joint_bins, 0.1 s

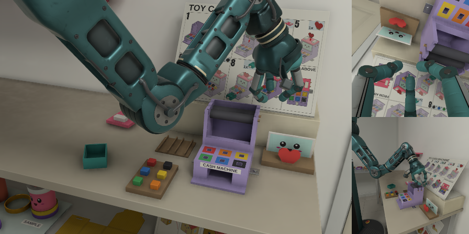R joints -6 30 106 -24 -98 -113, 605 49 191, 37 30 -88, -47 88 10, 28, tips 0 -25 153, 19 11 153, -18 10 153. Torso joints 662. Base. Camera 31 -450 456, 49 77 -42, 85 -52 3

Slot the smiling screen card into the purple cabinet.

127 133 116 127 136 115 26 128 132 128 128 128 128 128 128 128 128 128 128 128
